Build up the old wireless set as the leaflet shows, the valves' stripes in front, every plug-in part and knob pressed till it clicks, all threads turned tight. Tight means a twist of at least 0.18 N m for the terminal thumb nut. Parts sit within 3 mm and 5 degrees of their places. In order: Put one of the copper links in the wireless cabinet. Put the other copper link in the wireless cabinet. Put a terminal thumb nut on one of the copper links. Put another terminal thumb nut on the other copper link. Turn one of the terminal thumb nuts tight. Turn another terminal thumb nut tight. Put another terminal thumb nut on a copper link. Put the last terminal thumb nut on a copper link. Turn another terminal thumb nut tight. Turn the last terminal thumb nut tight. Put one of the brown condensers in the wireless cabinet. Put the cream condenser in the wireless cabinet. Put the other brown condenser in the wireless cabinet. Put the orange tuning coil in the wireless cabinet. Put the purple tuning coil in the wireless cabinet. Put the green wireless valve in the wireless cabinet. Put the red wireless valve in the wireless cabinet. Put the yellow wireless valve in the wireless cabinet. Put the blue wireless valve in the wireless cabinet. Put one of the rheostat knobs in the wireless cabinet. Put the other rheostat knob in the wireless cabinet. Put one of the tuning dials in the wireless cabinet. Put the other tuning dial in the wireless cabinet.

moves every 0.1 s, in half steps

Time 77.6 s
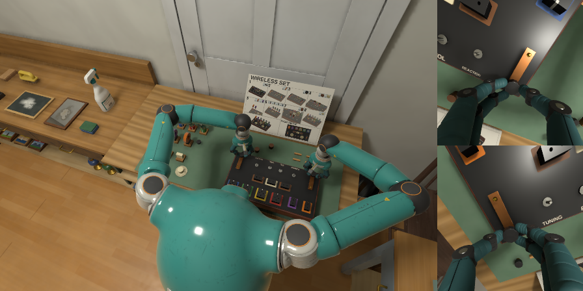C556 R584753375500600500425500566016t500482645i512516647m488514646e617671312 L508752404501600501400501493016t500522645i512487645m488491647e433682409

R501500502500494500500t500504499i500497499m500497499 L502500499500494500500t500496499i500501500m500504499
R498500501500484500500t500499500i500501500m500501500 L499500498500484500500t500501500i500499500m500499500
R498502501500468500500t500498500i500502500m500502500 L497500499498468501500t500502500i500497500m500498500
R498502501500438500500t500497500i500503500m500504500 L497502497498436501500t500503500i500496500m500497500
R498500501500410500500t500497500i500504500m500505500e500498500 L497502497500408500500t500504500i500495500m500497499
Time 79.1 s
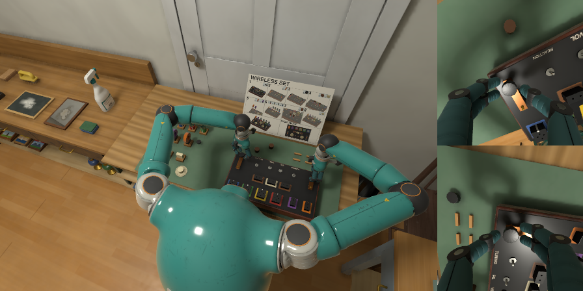C556 R584753375500600499496499400031t500475646i512524647m488524647e617673312 L507753404501600500570499429032t500525646i512476646m488476646e432683409

R500500500500392500500 L500500500500390500500
R500500500500392500500 L500500500500392500500
R499502498500392500500 L500502500500392500500
R500500500500392500500e500498500 L500500500500392500500
R500498500500392500500 L500500500500392500500
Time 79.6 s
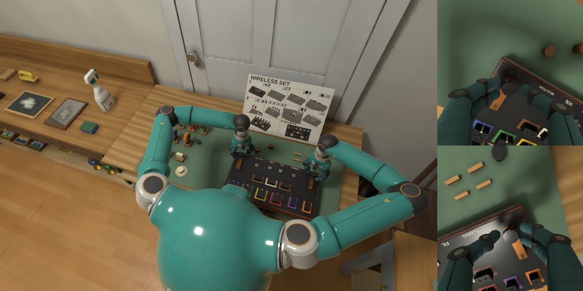C556 R584753375500600499582500443031t500475646i512524647m488524647e617673312 L507753404501600500598499521032t500525646i512476646m488476646e432684409

R501498502501392502500 L500500500500390500500
R500500500501392502500 L500500500500392500500
R500502500500392500500 L500500500500392500500
R500502500500392500500e501496502 L500500500500392500500e503496501
R500500500500392500500 L500500500500392500500
